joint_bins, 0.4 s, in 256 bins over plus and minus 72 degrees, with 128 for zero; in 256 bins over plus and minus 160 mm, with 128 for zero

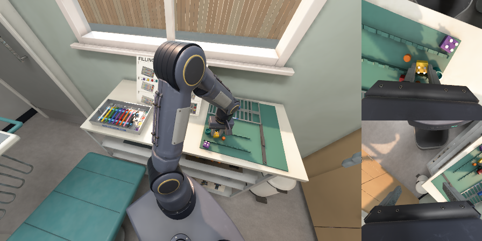R joints -16 13 11 77 -20 100 25, 413 -168 309, 0 0 -100, 0 100 0, 110. L joints -18 22 -22 114 -17 46 59, 403 235 30, 0 0 -100, -76 65 0, 29. Torso joints 414. Base. Head 52 52. Camera 19 59 621, 38 49 -78, 78 -62 0

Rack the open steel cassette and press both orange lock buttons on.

128 128 128 128 128 128 128 255 128 107 129 128 123 148 109 48 128 128 128 128 128 128
